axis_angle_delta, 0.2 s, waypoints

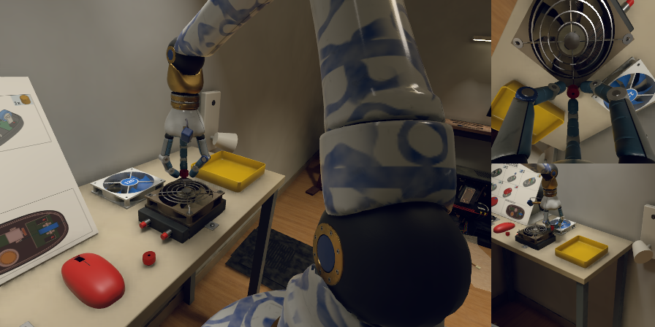R 417 -291 76, 0 -1 -100, 100 5 0, 27, tips 0 -21 146, 19 11 146, -18 11 146. Base. Camera 132 204 342, 25 -89 -38, -94 -31 11

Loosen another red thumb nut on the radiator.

position: 0.0 0.0 0.1; rotation: 0.00 0.00 -1.00 29.5; gripper: 2.6; thumb: 0.0 0.0 0.0; index: 0.0 0.0 0.0; middle: 0.0 0.0 0.0
base: 0.0 0.0 0.0
